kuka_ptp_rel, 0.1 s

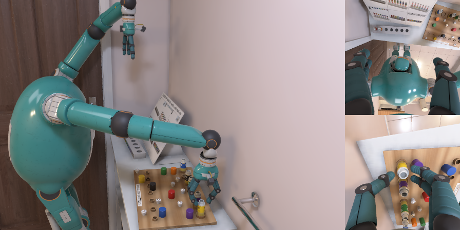R joints 75 76 -81 42 -74 84 -9, 469 -620 81, -6 1 -100, -98 17 6, 33, tips 0 -25 145, 12 25 147, -12 25 147. L joints 148 37 -84 62 -42 114 -24, 340 -4 528, 0 0 -100, 0 -100 0, 126, tips 0 75 145, 12 -74 147, -12 -74 147. Torso joints 487. Base. Camera 30 -1487 723, 32 89 -32, 94 -33 3

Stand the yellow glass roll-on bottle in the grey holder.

R: PTP_REL {A1 -0.54, A2 -0.03, A3 0.01, A4 0.39, A5 0.12, A6 -0.60, A7 0.21}
R: GRIP(25.6)
R: SET_thumb({thumb_x 0.0, thumb_y 1.0, thumb_z -1.0})
R: SET_index({index_x 0.0, index_y -1.0, index_z -1.0})
R: SET_middle({middle_x 0.0, middle_y 0.0, middle_z -1.0})
